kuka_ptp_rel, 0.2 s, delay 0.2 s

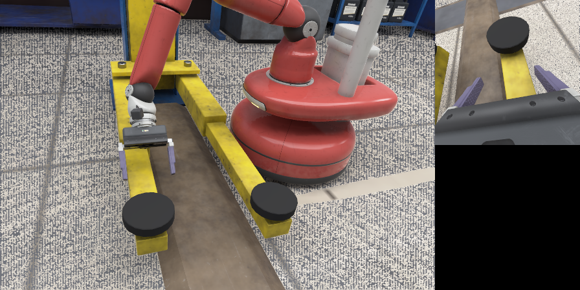R joints 3 66 16 92 66 39 36, 587 248 174, 2 76 -65, 100 -2 0, 110. Torso joints 53. Camera 671 885 686, -32 -77 -55, -94 32 9

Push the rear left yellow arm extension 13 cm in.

PTP_REL {A1 2.89, A2 -1.73, A3 5.40, A4 9.15, A5 7.94, A6 -6.28, A7 -9.89}
